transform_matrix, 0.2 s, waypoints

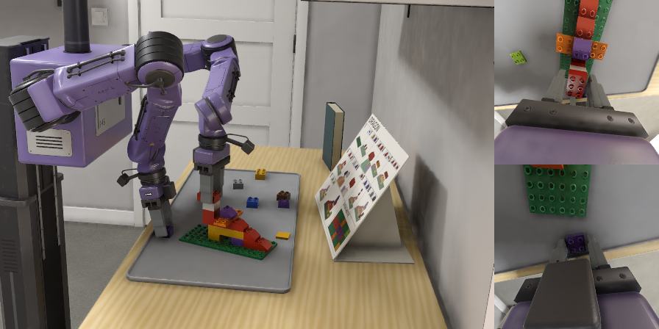R 283 -64 27, 20 -1 -98, -3 -100 0, 42. L 403 -61 124, -1 1 -100, -28 -96 -1, 42. Base. Camera 688 -1427 655, -14 94 -31, 99 15 3
right matrix: 0.978 -0.033 0.205 0.283 -0.032 -0.999 -0.006 -0.064 0.205 -0.001 -0.979 0.027; gripper: 0.042
left matrix: 0.960 -0.278 -0.006 0.403 -0.278 -0.960 0.008 -0.061 -0.008 -0.006 -1.000 0.124; gripper: 0.042
base: 0.000 0.000 0.000

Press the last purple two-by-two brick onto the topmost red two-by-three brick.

right matrix: 0.978 -0.032 0.205 0.283 -0.032 -0.999 -0.006 -0.064 0.205 -0.001 -0.979 0.026; gripper: 0.004
left matrix: 0.962 -0.272 0.000 0.404 -0.272 -0.962 0.002 -0.060 0.000 -0.002 -1.000 0.139
